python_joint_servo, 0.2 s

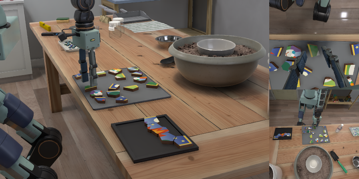R joints -25 42 -1 134 4 4 -8, 326 137 47, 0 0 -100, -49 87 0, 51. Torso joints 270. Base. Camera 359 -1178 510, 9 93 -37, 99 -11 -3
arm.servo_j([-0.444, 0.727, -0.010, 2.340, 0.063, 0.072, -0.143])
arm.gripper.move(0.051)
torso.move(0.270)
base.move(0.000, 0.000, 0.000)

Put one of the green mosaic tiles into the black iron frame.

arm.servo_j([-0.440, 0.752, -0.008, 2.330, 0.062, 0.056, -0.143])
